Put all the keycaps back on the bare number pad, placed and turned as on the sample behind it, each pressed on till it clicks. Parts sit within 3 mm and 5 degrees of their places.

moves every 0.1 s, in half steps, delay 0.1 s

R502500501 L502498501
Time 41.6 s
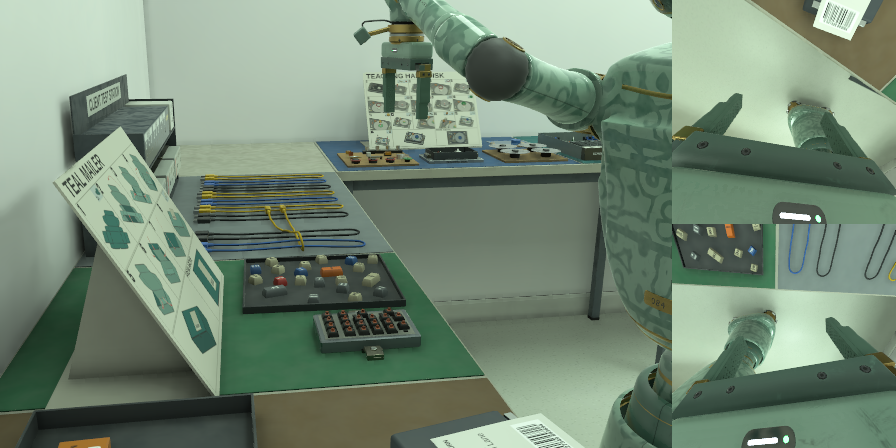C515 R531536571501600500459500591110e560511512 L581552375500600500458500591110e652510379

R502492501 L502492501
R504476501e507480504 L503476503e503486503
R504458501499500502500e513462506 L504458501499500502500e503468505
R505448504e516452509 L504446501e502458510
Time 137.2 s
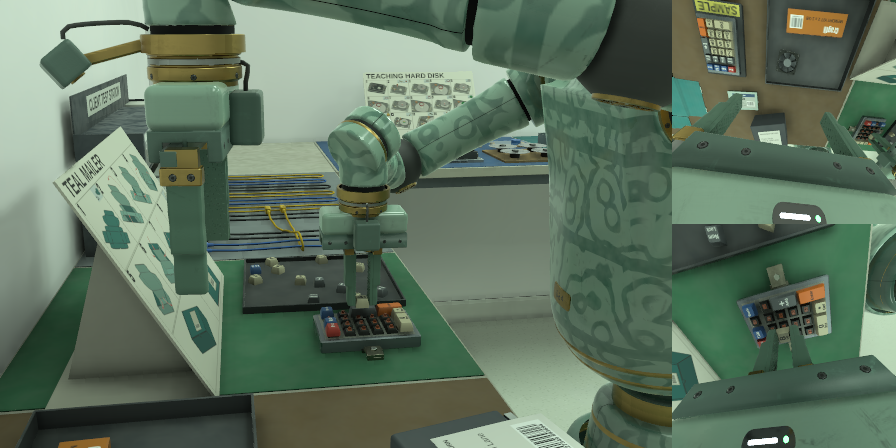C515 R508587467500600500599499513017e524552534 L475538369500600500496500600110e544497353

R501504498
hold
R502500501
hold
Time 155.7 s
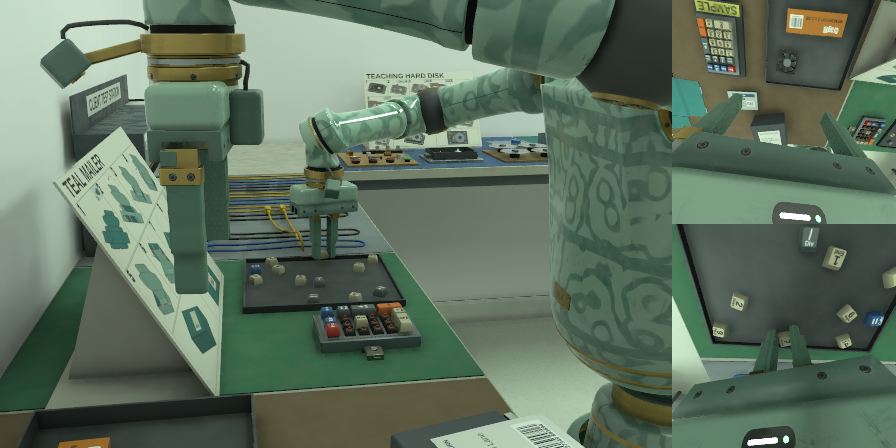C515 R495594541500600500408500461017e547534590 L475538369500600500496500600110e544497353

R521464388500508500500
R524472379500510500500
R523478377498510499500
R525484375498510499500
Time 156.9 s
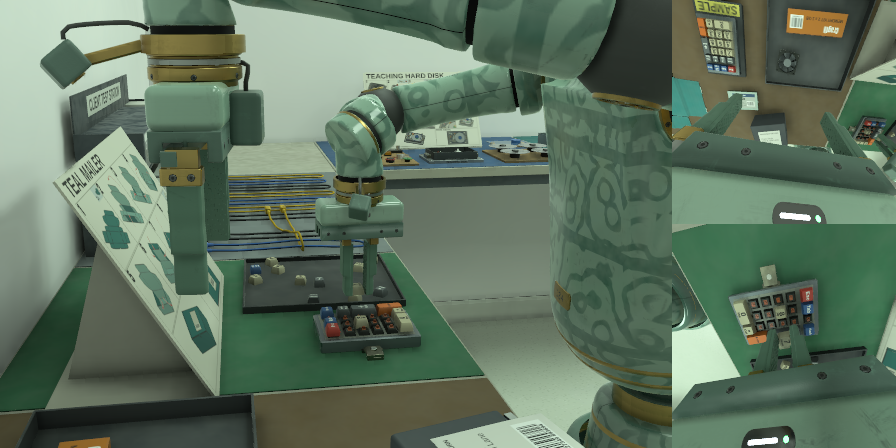C515 R507585469500600500402500482017e517531540 L475538369500600500496500600110e544497353

R506512466498506499500
R503510481
R502508491
R501504496
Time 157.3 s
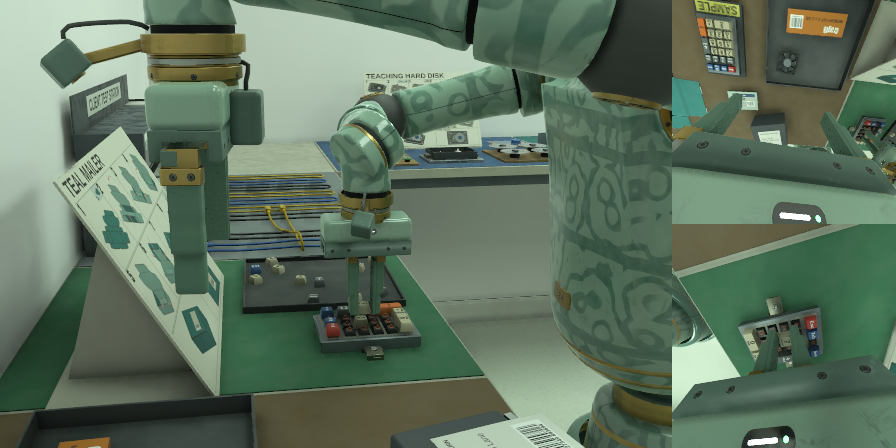C515 R509588460501600500401501486017e517533532 L475538369500600500496500600110e544497353

R501502498
hold
hold
hold
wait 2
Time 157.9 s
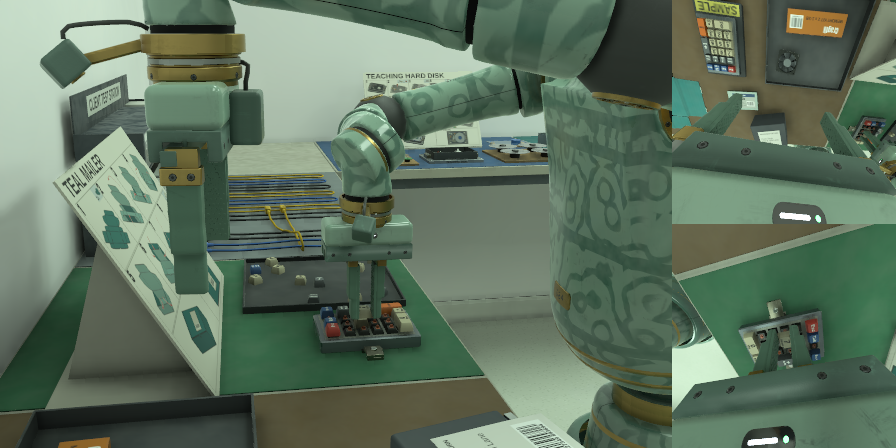C515 R509589460501600500401501486017e517533532 L475538369500600500496500600110e544497353

hold
R502508501
R502518501
R500520500
R500514500
R502508501
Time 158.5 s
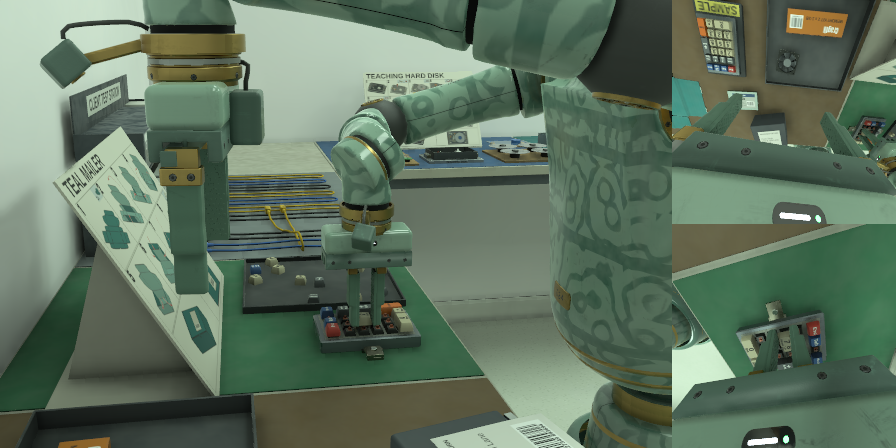C515 R509592460501600500401501486017e517535532 L475538369500600500496500600110e544497353

R502504501
hold
hold
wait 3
R501500498500500500510
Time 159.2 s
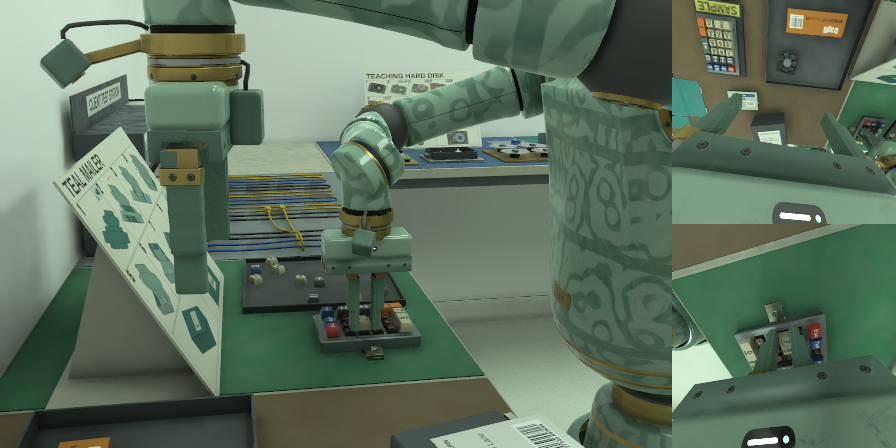C515 R509593460501600500401501486017e518536532 L475538369500600500496500600110e544497353

R501500498500500500503
R502494504
R501486511
R499484513
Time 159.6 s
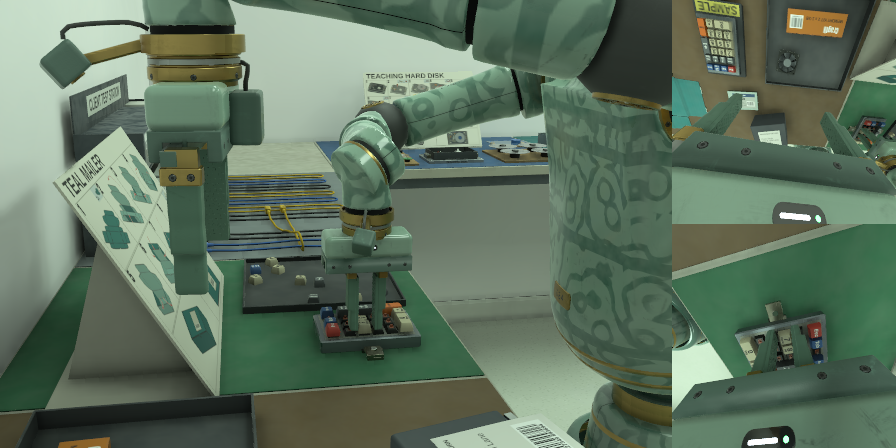C515 R509592460501600500401501486020e518536532 L475538369500600500496500600110e544497353

hold
hold
hold
R501498498500500500480
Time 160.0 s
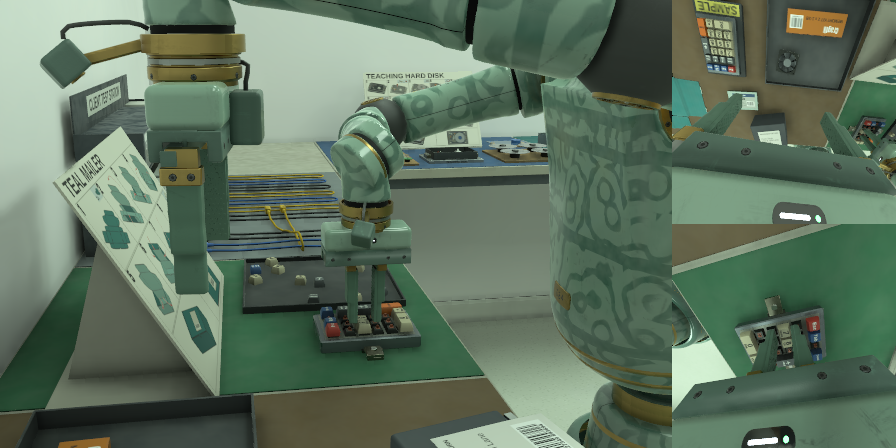C515 R509591462501600500401501486020e517535533 L475538369500600500496500600110e544497353

hold
hold
hold
R502506501
R502516501
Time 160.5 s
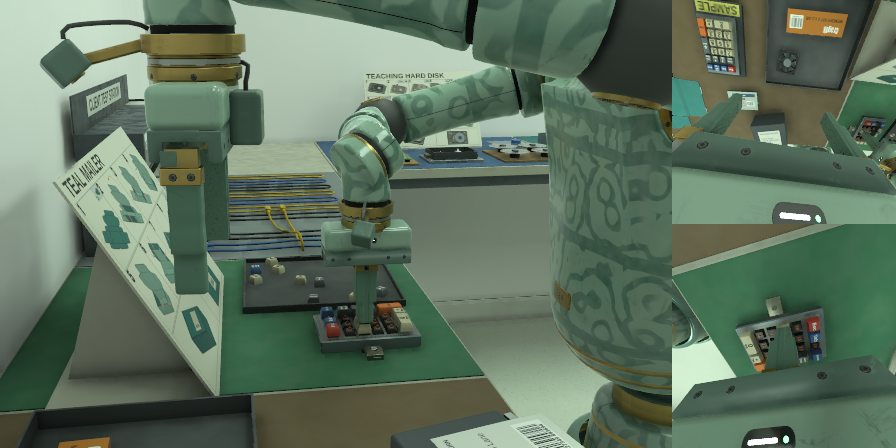C515 R509591461501600500401501486000e517535533 L475538369500600500496500600110e544497353

R500522500
R500522500
R499522502
hold
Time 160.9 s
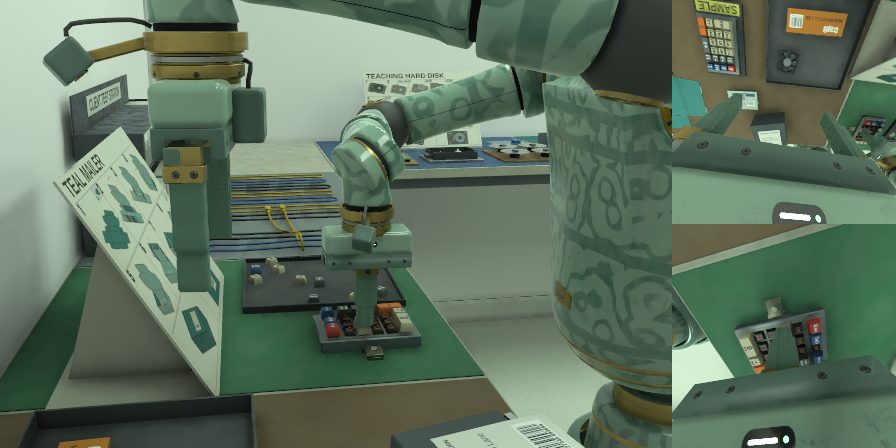C515 R509592461500600499401500486000e518536533 L475538369500600500496500600110e544497353

R499516502
R500506503
R500494500
R500480500
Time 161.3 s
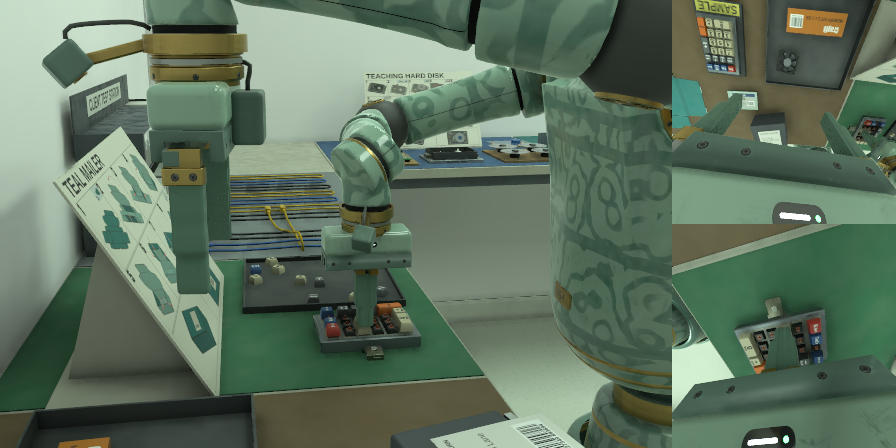C515 R509592461501600500401501486000e517536533 L475538369500600500496500600110e544497353

R502474501
hold
hold
hold
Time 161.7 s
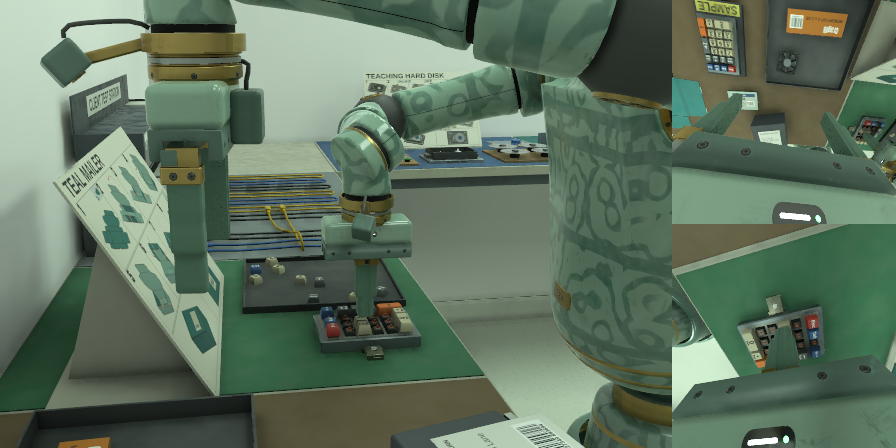C515 R509589462501600500401500486000e517533533 L475538369500600500496500600110e544497353

R495488514500500500525
R488478532
R474478560500502500500e502492555
R463482587500506500500e509496577
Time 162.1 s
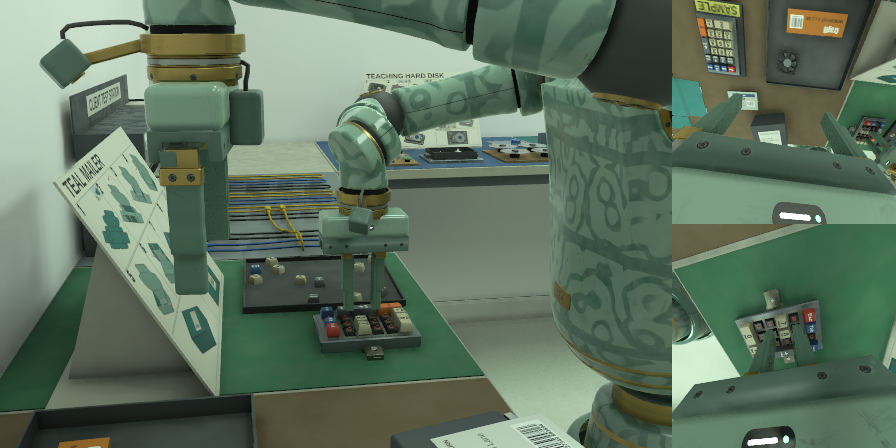C515 R508587464501600500401500486025e517531536 L475538369500600500496500600110e544497353

R454490606500508500500
R451494616500510500500
R451502619500512500500
R451506616502512501500
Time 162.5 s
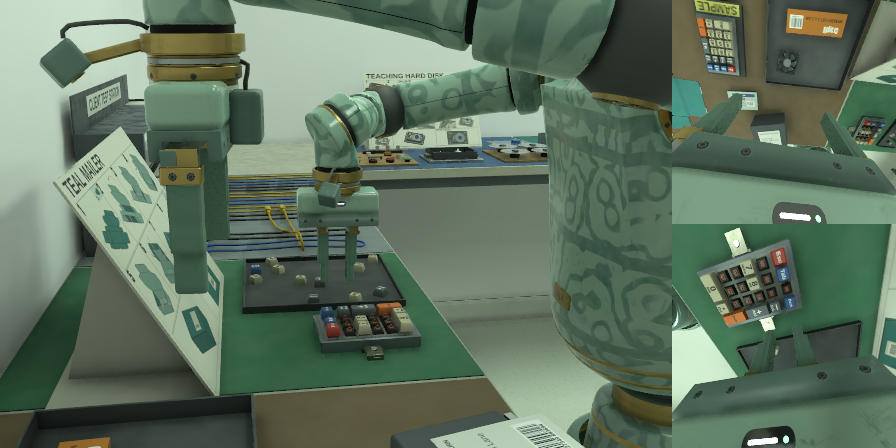C515 R500584482500600499400500490025e520531555 L475538369500600500496500600110e544497353

R453512608502512501500
R458518596500512500500
R468522579501512498500
R474522563502510501500
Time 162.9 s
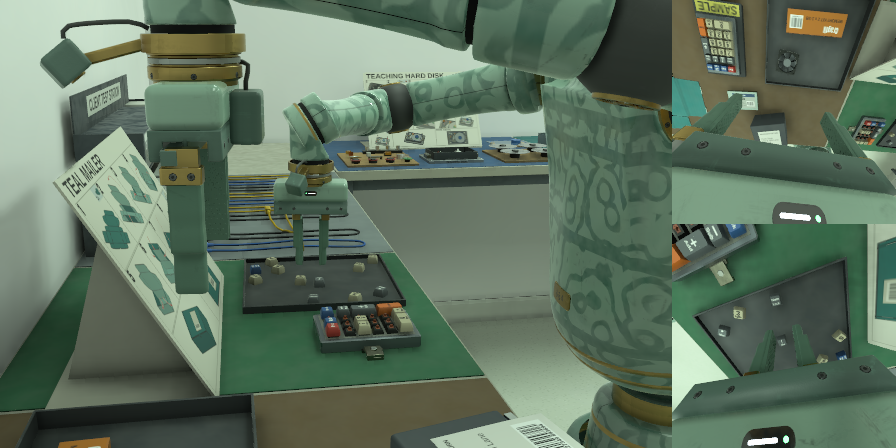C515 R490586506500600499400500499025e527531570 L475538369500600500496500600110e544497353

R484520539502508501500
R490516523
R496512510
R499508504
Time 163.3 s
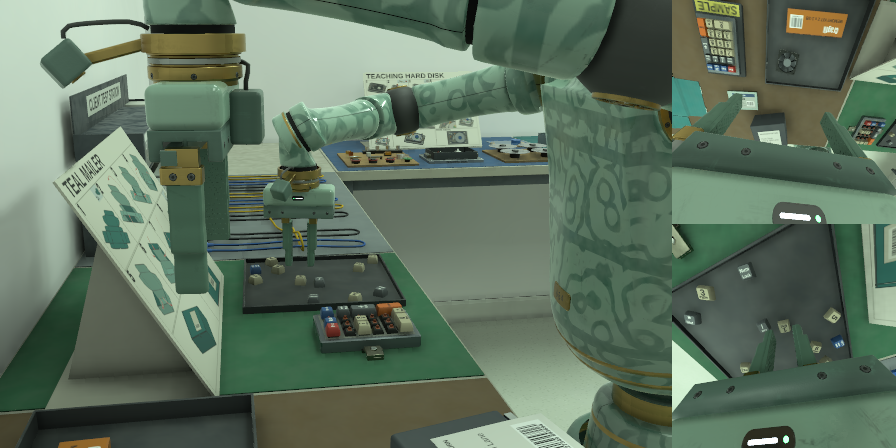C515 R485591518500600500400500506025e531533574 L475538369500600500496500600110e544497353

R500504500
R500502500
hold
hold
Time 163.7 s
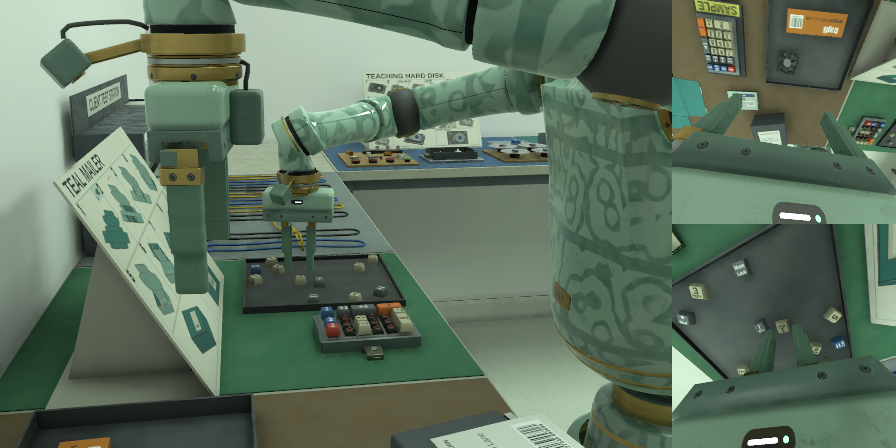C515 R485593519500600500400500506025e531534574 L475538369500600500496500600110e544497353

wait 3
R501508498500502500500
R501518498
R501524498
R500522500
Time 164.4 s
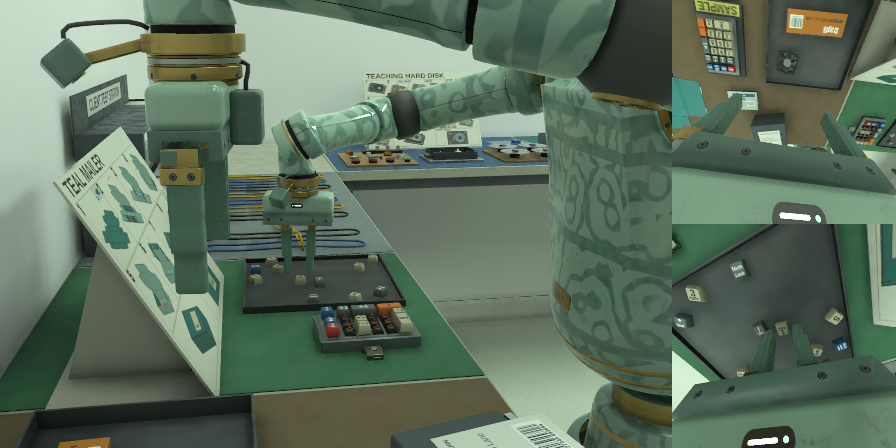C515 R485594519500600500400500507025e531535574 L475538369500600500496500600110e544497353

R500518500
R502512501
hold
hold
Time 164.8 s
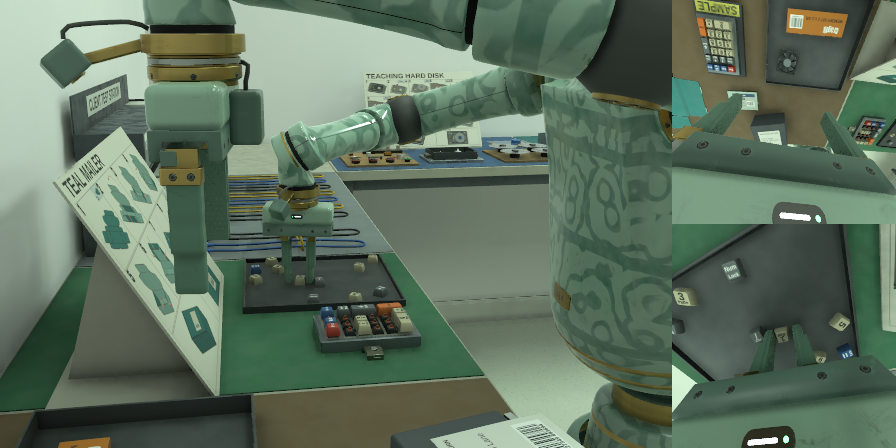C515 R484599519500600500400500507025e531537573 L475538369500600500496500600110e544497353

hold
R500498500500500500488
hold
hold
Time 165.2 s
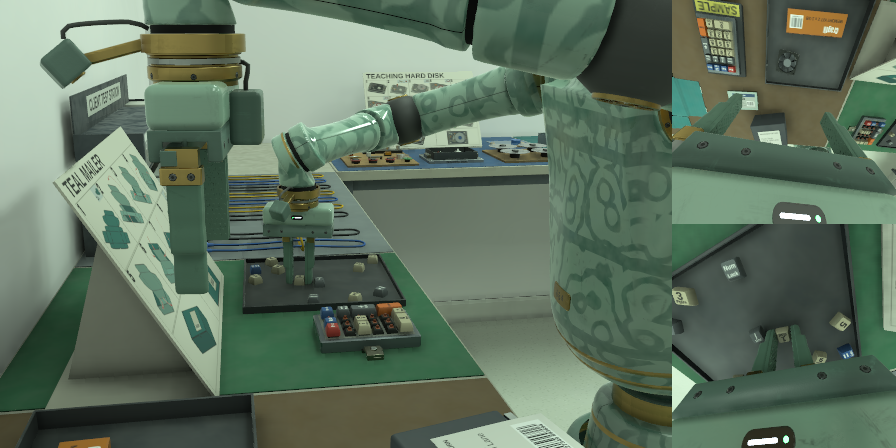C515 R484599519500600500400500507017e531537573 L475538369500600500496500600110e544497353

hold
R504490495
R508472488500498500500
R522458469500488500500
R540450439500470500500
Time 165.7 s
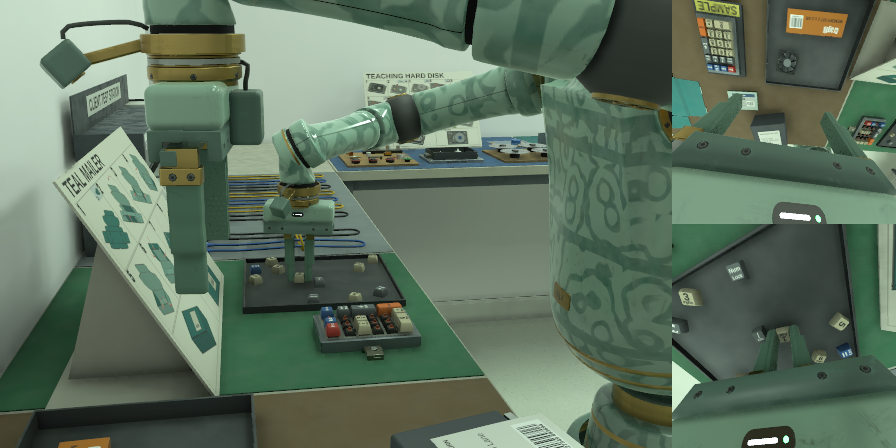C515 R485596518500600500400500506017e531536573 L475538369500600500496500600110e544497353

R555452413500446500500e474492463
R564460397501420498500e468500445
R569472388501404498500
R572480385500396500500
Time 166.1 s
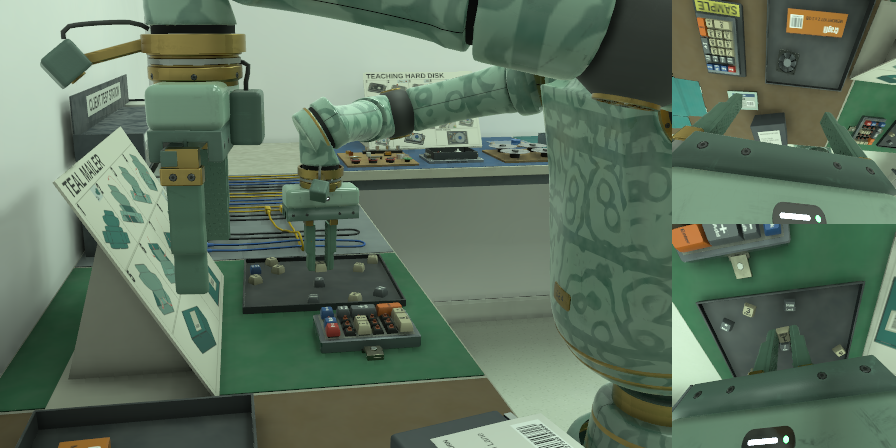C515 R495587501500600500405500469017e526534566 L475538369500600500496500600110e544497353

R571490389500394500500
R566498398500394500500
R558506410500400500500e492534415
R549510423500404500500e501540423
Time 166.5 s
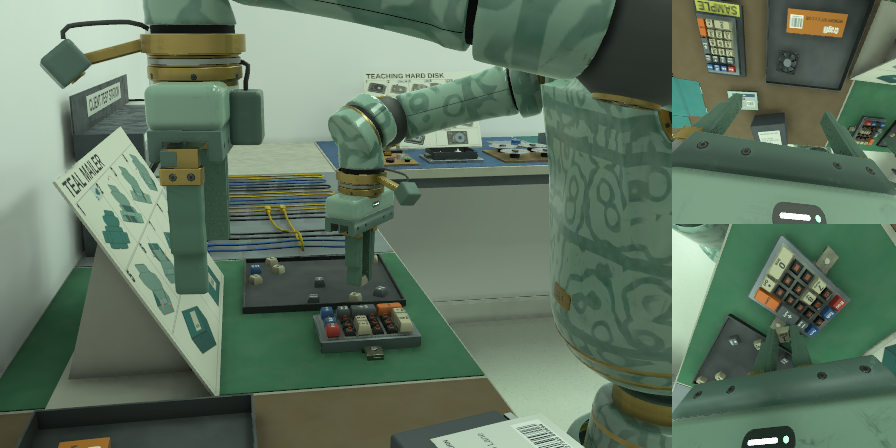C515 R509584478500600500454500411017e520536548 L475538369500600500496500600110e544497353

R537514442500424500500
R525514463500448500500
R513512479500472500500
R506510490
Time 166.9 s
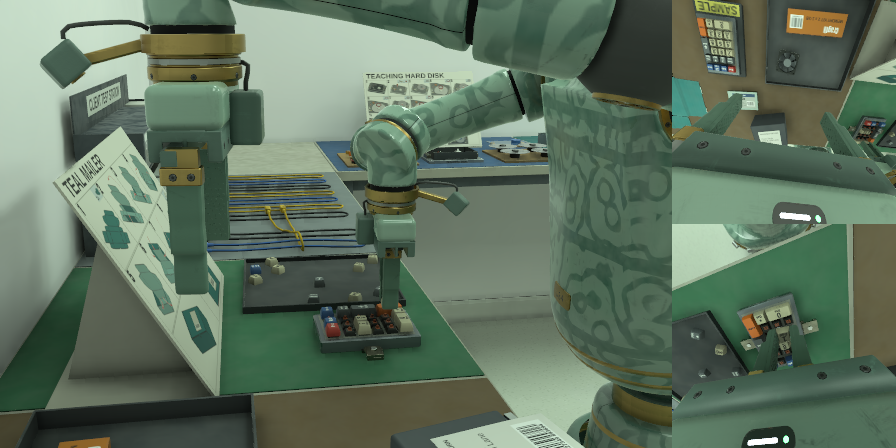C515 R518587465500600500509500400017e520543536 L475538369500600500496500600110e544497353

R504508495
R501504498500500500500
hold
hold
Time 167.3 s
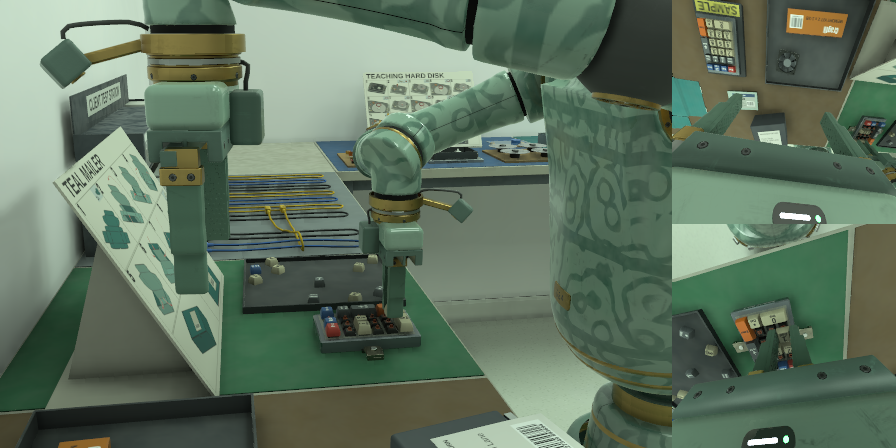C515 R518589463501600500514500401017e521544534 L475538369500600500496500600110e544497353

R502500501
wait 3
R502508501
R502516501
R502518501
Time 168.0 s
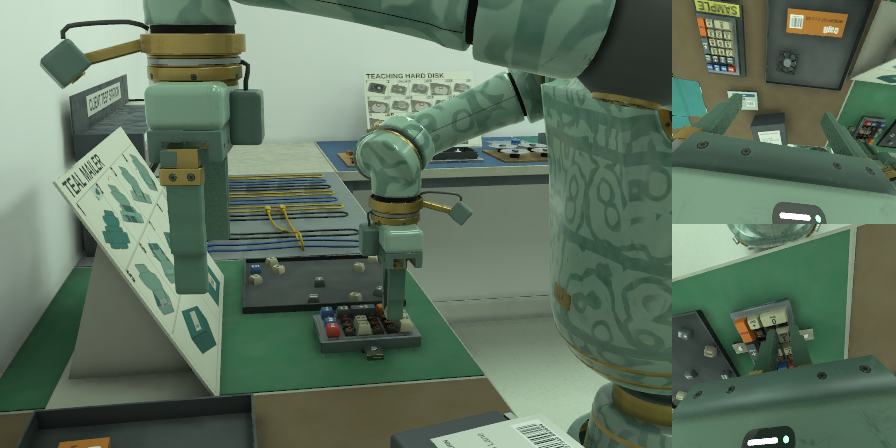C515 R518590463501600500514500401017e521545534 L475538369500600500496500600110e544497353

R502514501
R502510501
hold
R500502500
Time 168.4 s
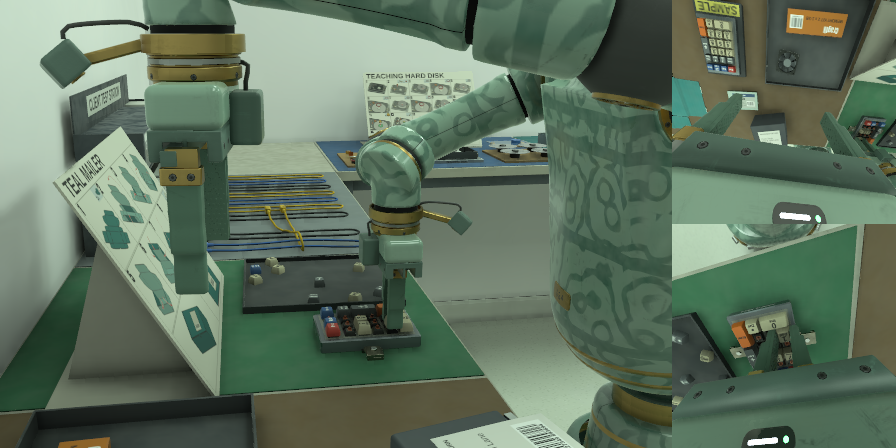C515 R518593463500600500514500401017e522547534 L475538369500600500496500600110e544497353

hold
hold
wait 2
R502500501499500502510
R502500501499500502503
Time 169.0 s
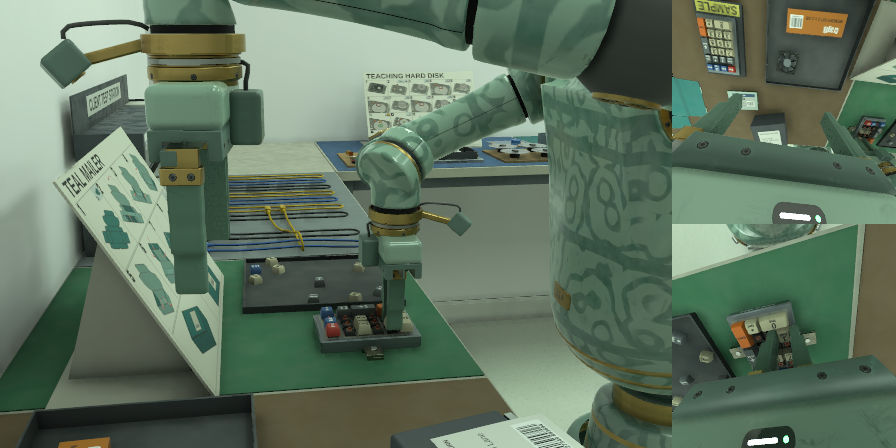C515 R518593463500600500514500401017e522548534 L475538369500600500496500600110e544497353

R503494500
R503486500
R503486500
R503492500
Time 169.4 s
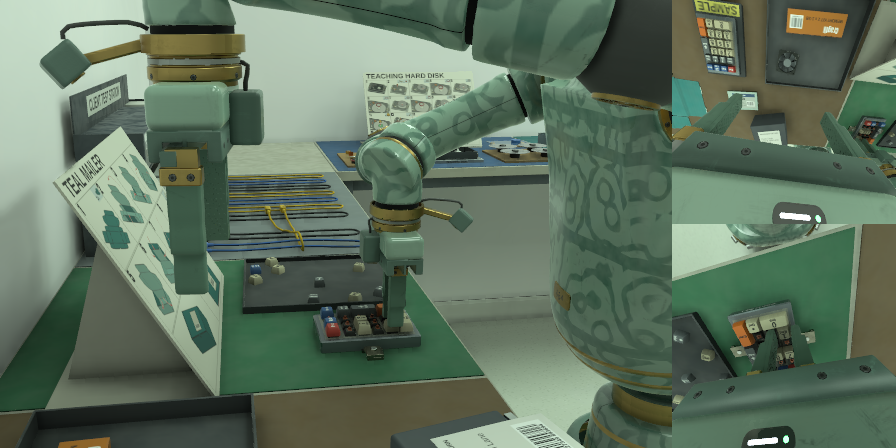C515 R519591463500600500514500401020e522547535 L475538369500600500496500600110e544497353

hold
hold
hold
R502498501500500500479
hold
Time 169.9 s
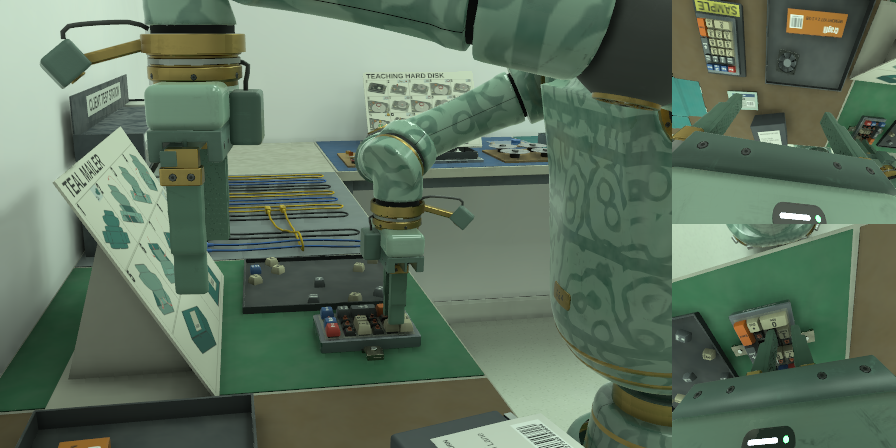C515 R519591463500600500514500401020e521546534 L475538369500600500496500600110e544497353

hold
R500500500
R500506500
R500516500
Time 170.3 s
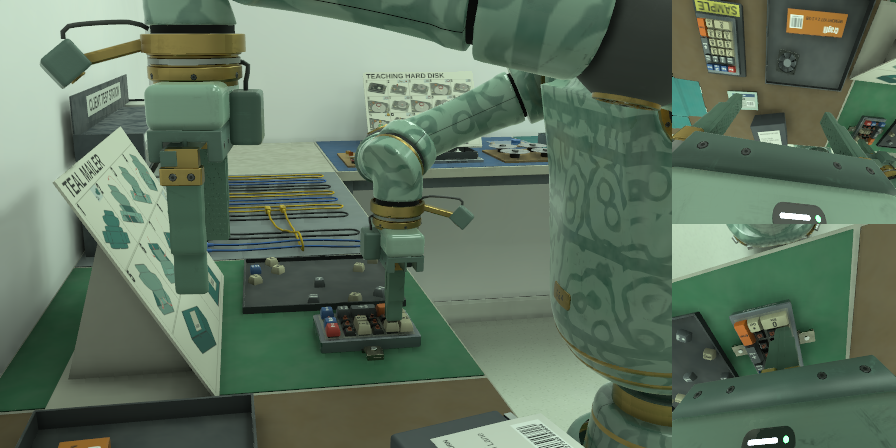C515 R519591463500600500514500401000e521546535 L475538369500600500496500600110e544497353

R502522501
R502522501e511524499
R502524501
hold
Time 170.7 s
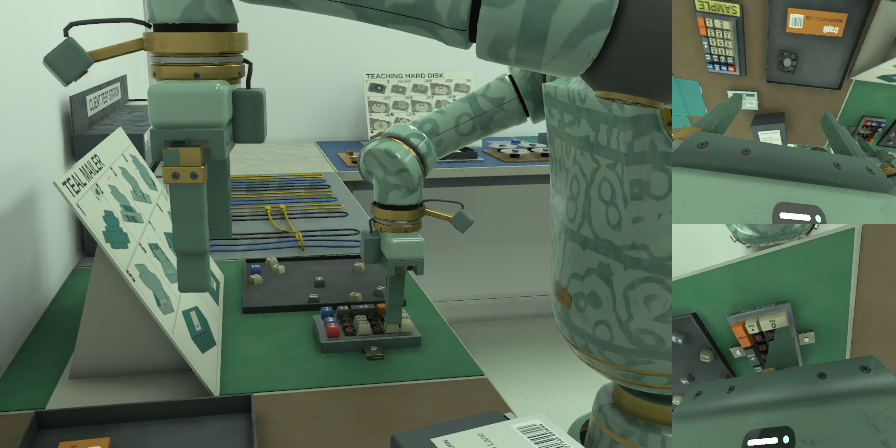C515 R519592463499600499514499401000e522548535 L475538369500600500496500600110e544497353

R502518504
R502508504
R502494504
R502480501
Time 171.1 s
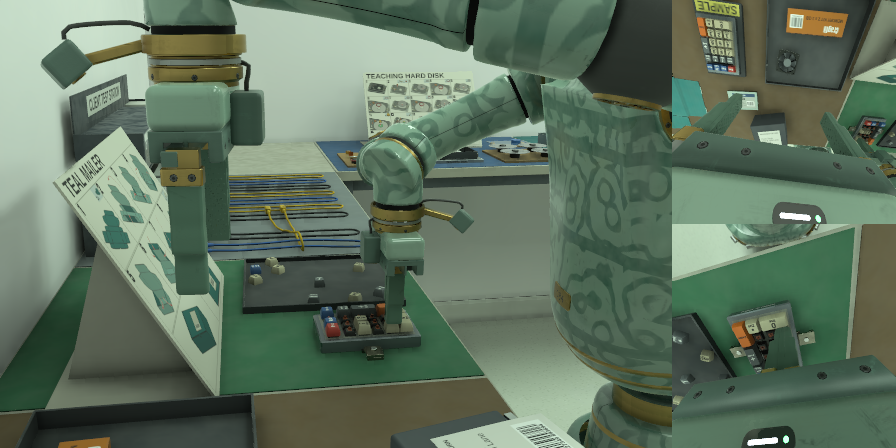C515 R519592463500600500514500401000e522548534 L475538369500600500496500600110e544497353

R502476501
R503486500
hold
hold
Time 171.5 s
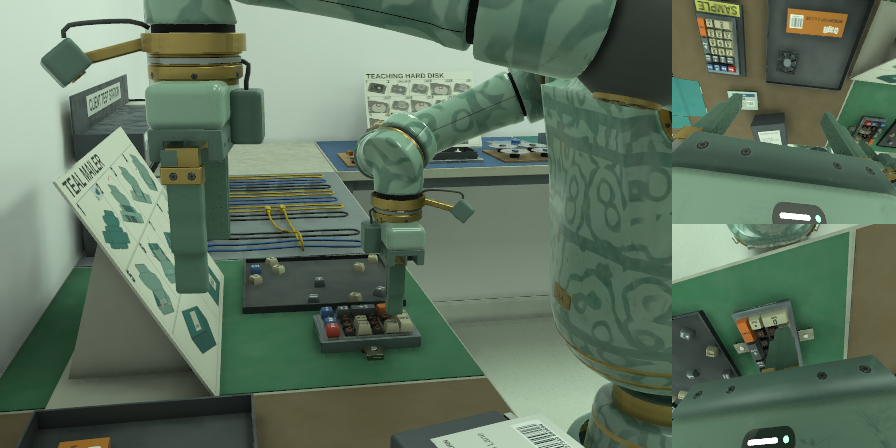C515 R519589463500600500514500401000e521545535 L475538369500600500496500600110e544497353

hold
R500490518500500500525
R500480540500504500500
R497478572500518500500
R496482601500534500500e512482598
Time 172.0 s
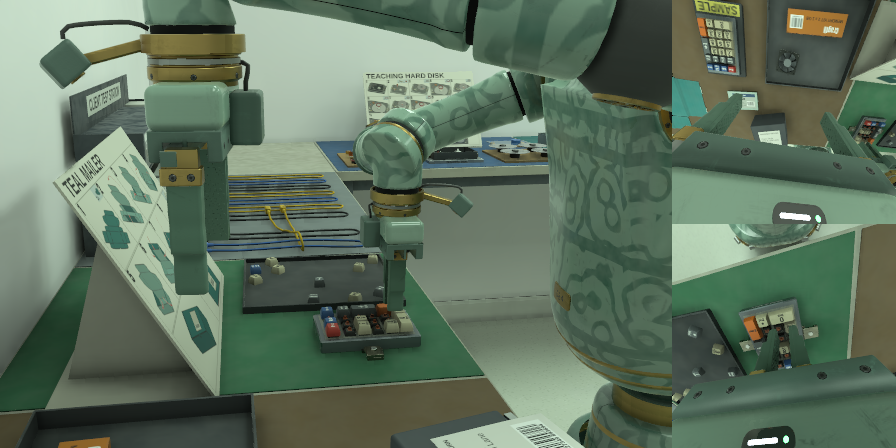C515 R519587467500600500513500401025e520543538 L475538369500600500496500600110e544497353

R496488622498556499500e527482620
R497494633500576497500e541476629
R496498638501586498500e555472631
R497502636500590500500e569474625
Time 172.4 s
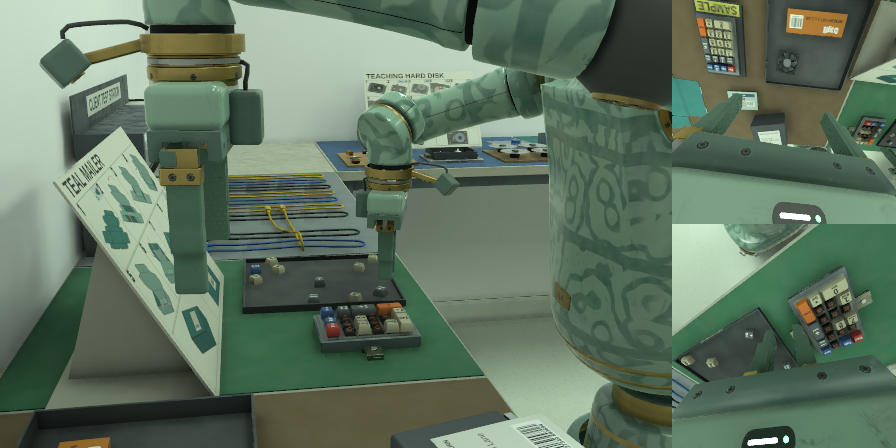C515 R518584491500600499474499403025e526539563 L475538369500600500496500600110e544497353

R497506636500592500500e583474618
R496510635500590497500
R495512629500592497500
R497516618500590500500
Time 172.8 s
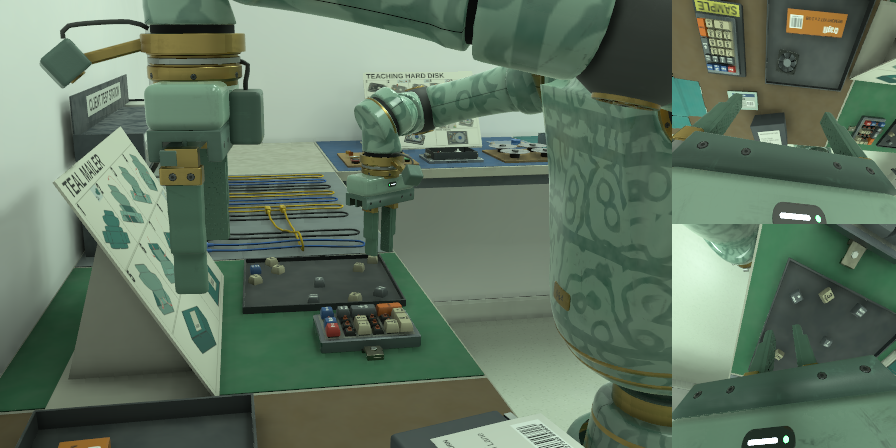C515 R517585520500600499421500439025e543533587 L475538369500600500496500600110e544497353

R498518597500584500500
R499520577500574500500
R499520552501554498500
R499518531501534498500
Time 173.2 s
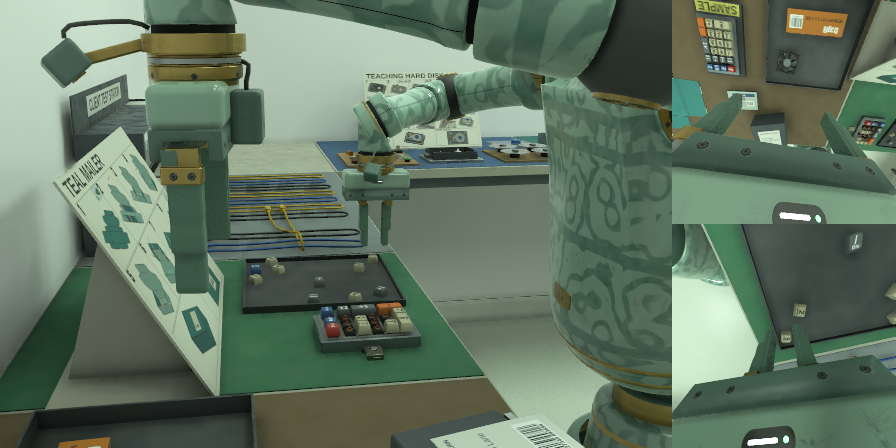C515 R517589541500600499400500496025e559528599 L475538369500600500496500600110e544497353

R500512516502516501500
R501508508
R502504504500500500500
R500502500
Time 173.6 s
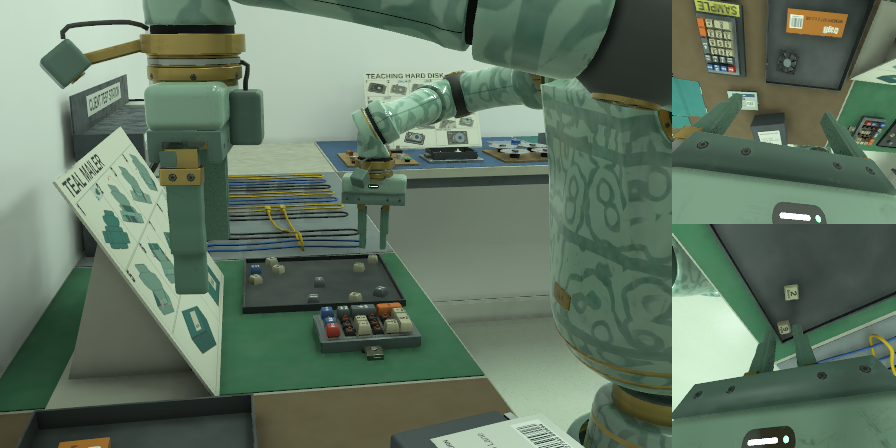C515 R517592546500600500401500513025e562528601 L475538369500600500496500600110e544497353

hold
hold
hold
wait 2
R502504501500500500475
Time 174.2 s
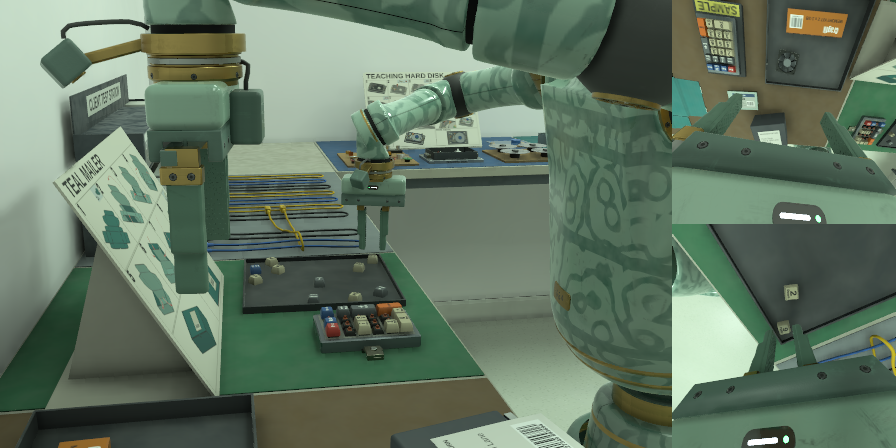C515 R516592546500600500401500512025e562528601 L475538369500600500496500600110e544497353

R502510501
R502512501
R500512500
R500510500
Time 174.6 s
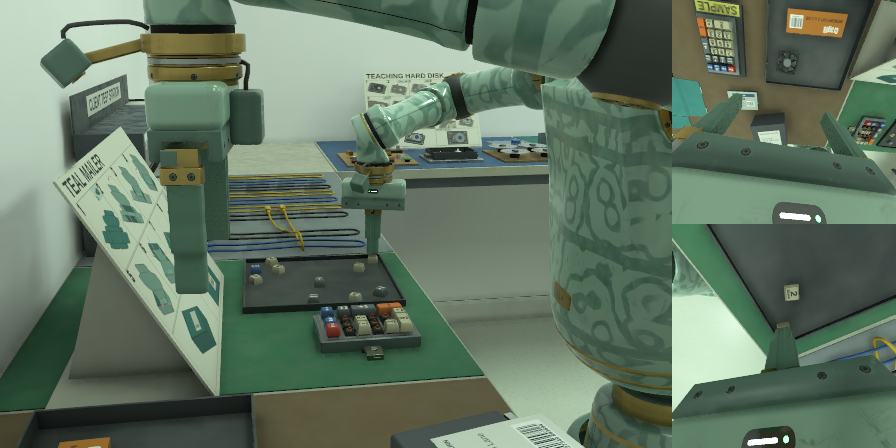C515 R517594546500600500401500512000e562528601 L475538369500600500496500600110e544497353

R502506501
hold
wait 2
R501500498
R501502498
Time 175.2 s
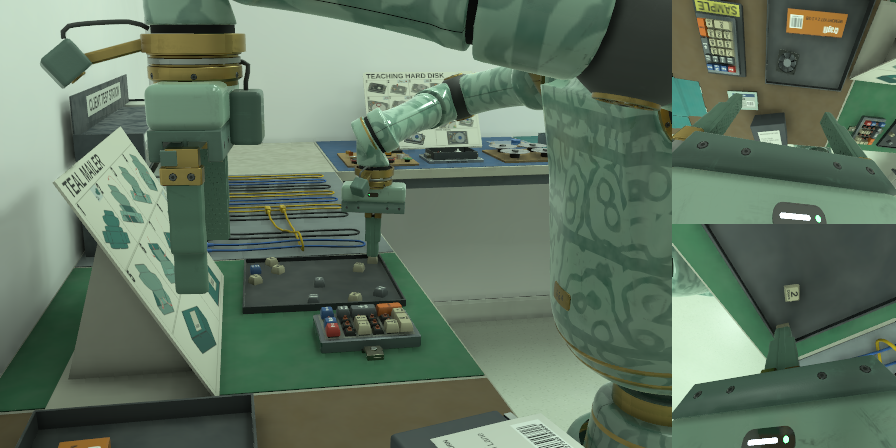C515 R517596546500600500401500512000e562529601 L475538369500600500496500600110e544497353

R498502499
R494502500
R490502499
R487502499
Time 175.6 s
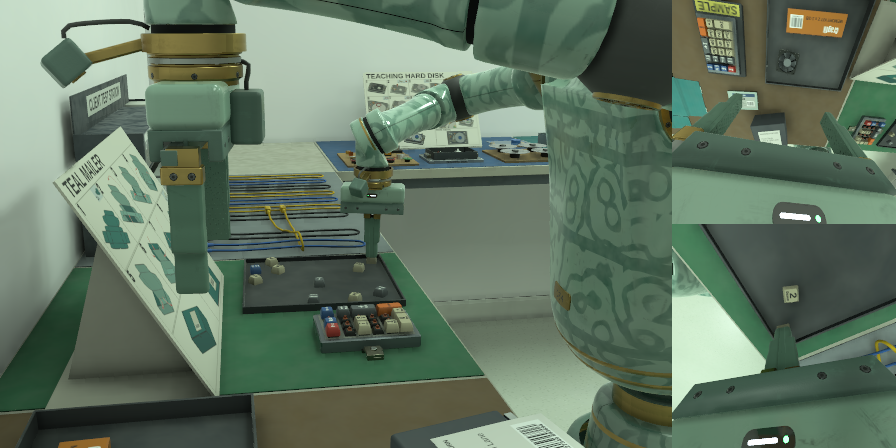C515 R516596546500600500401500512000e562529600 L475538369500600500496500600110e544497353

R486502498
R489502498
R493502499
hold
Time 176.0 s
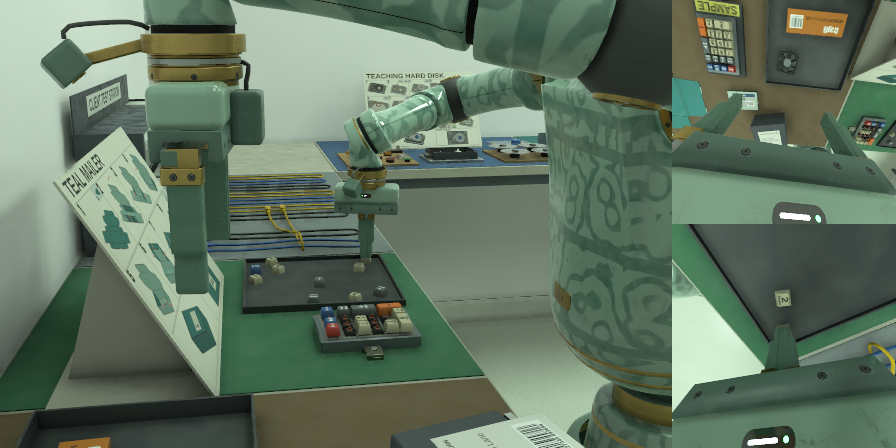C515 R513596545500600500401500512000e560530599 L475538369500600500496500600110e544497353

hold
hold
R500496500
R500492500
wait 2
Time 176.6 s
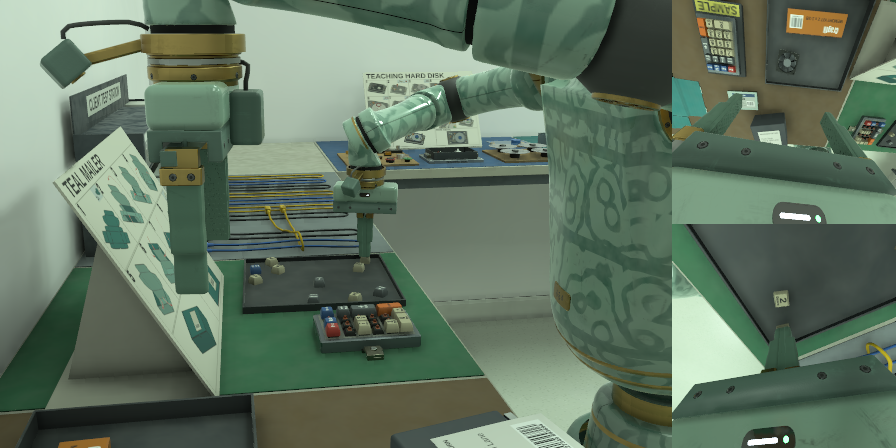C515 R513595545500600500401500512000e560530599 L475538369500600500496500600110e544497353

hold
R502492501500500500525
R502486501
R501484498
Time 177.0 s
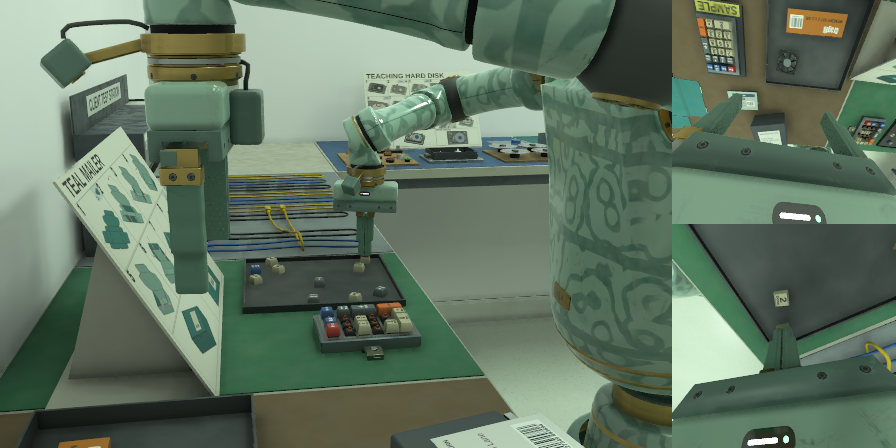C515 R513595545500600500401500512015e560530599 L475538369500600500496500600110e544497353

R501488498
hold
hold
hold
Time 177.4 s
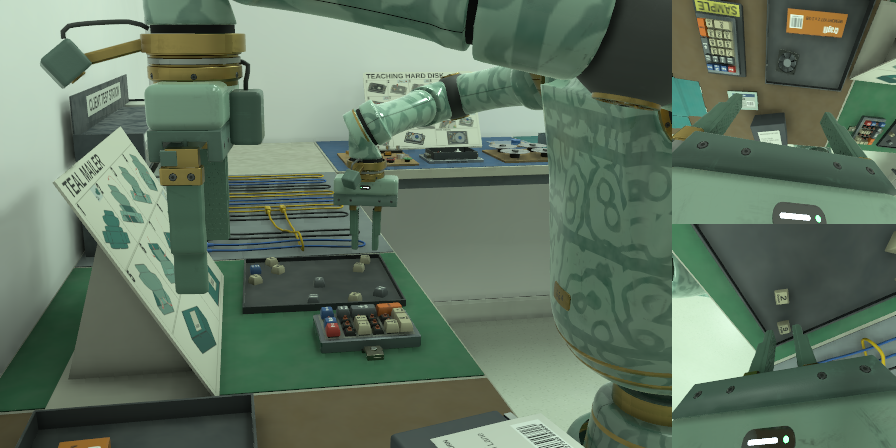C515 R513592545500600500401500512025e560529600 L475538369500600500496500600110e544497353

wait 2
R501508498500498500500
R501518498500496500500
R500522500
R501522498
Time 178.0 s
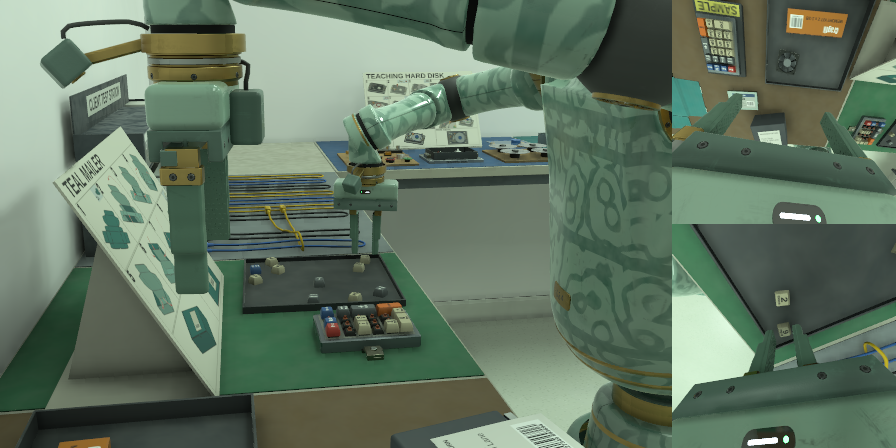C515 R513595545500600500401500511025e560530599 L475538369500600500496500600110e544497353

R501518498
R500512500
R500506500
hold
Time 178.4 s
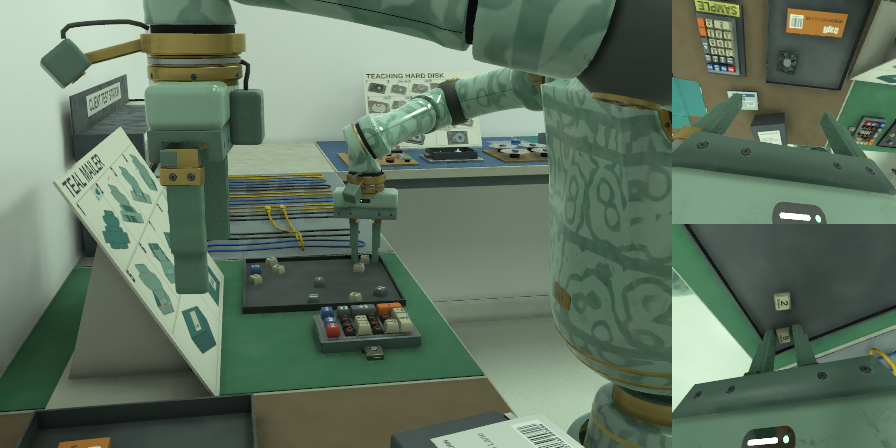C515 R513598545500600500401500511025e560531599 L475538369500600500496500600110e544497353

hold
hold
R502498501500500500488
hold
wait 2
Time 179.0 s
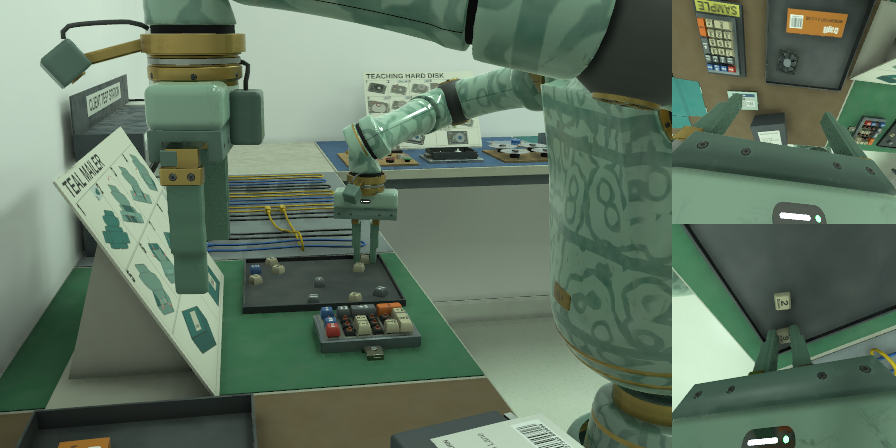C515 R513598545500600500401500511017e560531599 L475538369500600500496500600110e544497353

R500490494
R499476486500498500495
R498462463
R497454434500496500500
